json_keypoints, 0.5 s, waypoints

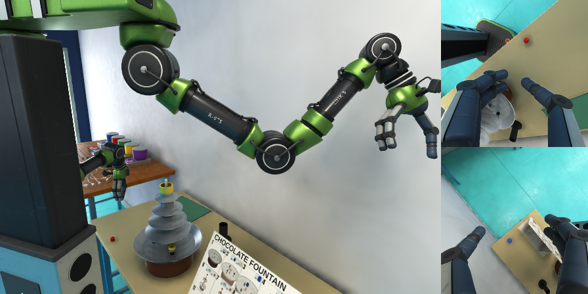R 138 -829 667, -52 -4 -85, -38 90 19, 97, tips 0 -58 146, 12 56 147, -12 56 147. L 404 191 240, -23 -10 -97, 93 28 -25, 21, tips 0 20 145, 12 -19 146, -12 -18 146. Base. Camera -484 -579 810, 92 28 -28, 30 -96 2
{"right": {"points": [200.0, -823.7, 769.7, 159.9, -881.5, 656.3, 115.3, -775.8, 678.3], "thumb": [0.0, -57.6, 145.7], "index": [11.5, 56.4, 146.9], "middle": [-11.5, 56.2, 146.6]}, "left": {"points": [432.4, 202.6, 356.1, 423.4, 196.4, 234.8, 385.5, 184.9, 245.1], "thumb": [0.0, 19.5, 145.3], "index": [11.5, -18.7, 146.2], "middle": [-11.5, -18.2, 146.0]}, "base": [0.0, 0.0, 0.000]}

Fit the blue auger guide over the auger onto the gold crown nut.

{"right": {"points": [200.4, -822.4, 770.3, 160.5, -880.5, 657.0, 115.8, -774.6, 678.8], "thumb": [0.0, -58.6, 145.6], "index": [11.5, 56.9, 146.9], "middle": [-11.5, 57.1, 146.9]}, "left": {"points": [432.7, 203.7, 355.7, 423.8, 197.2, 234.5, 385.7, 185.7, 244.8], "thumb": [0.0, 19.6, 145.2], "index": [11.5, -18.6, 146.3], "middle": [-11.5, -17.8, 146.0]}, "base": [-7.9, -87.2, 0.000]}
